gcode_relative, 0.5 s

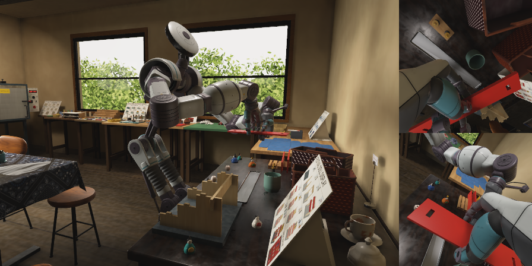R 591 -136 298, 3 3 -100, 20 98 4, 69, tips 21 14 153, 30 104 155, 6 103 155. L 649 -114 292, -17 -98 -11, -2 -11 99, 3, tips 22 -45 153, 30 -68 154, 7 -70 153. Base. Camera 802 -1536 496, -34 93 -15, 94 34 1

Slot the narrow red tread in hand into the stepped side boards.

T1 G91 G1 X0.0 Y0.0 Z0.0 A0.0 B0.0 C0.0 S47.7
T1 M100 (thumb) 0.9 11.5 -1.2
T1 M100 (index) 0.1 -8.5 -1.2
T1 M100 (middle) 0.0 -4.1 -1.2
T2 G91 G1 X0.0 Y0.0 Z0.0 A0.0 B0.0 C0.0 S0.0
